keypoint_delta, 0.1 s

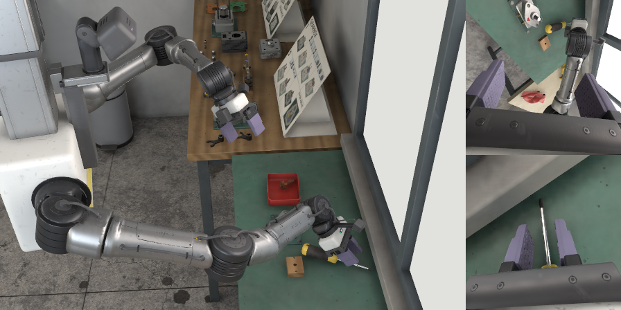R 280 1237 1100, 62 74 -26, -38 -1 -93, 31. L -3 970 1317, 45 84 -32, 70 -55 -46, 94. Base. Camera 1280, -2 62 78, 100 4 0

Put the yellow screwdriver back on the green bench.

R482466496512502533485501465 L500500500 B500500500
